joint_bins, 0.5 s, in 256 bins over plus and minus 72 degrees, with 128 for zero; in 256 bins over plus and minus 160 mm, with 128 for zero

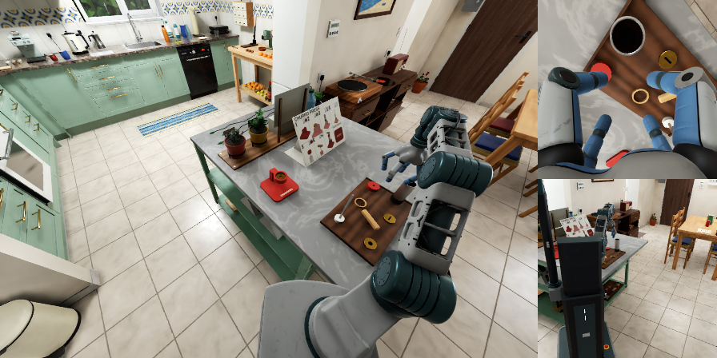R joints 57 -34 45 52 -3 84 -150, 613 -326 194, 0 1 -100, -66 75 1, 80, tips 0 -49 157, 49 0 157, 0 49 157, -49 0 158. Torso joints 580. Base. Camera 19 170 752, 67 7 -74, 10 -100 0

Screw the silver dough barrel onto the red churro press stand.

123 148 149 96 129 139 113 127 128 128 128 128 128 128 128 128 128 128 128 128 129 128 128 128
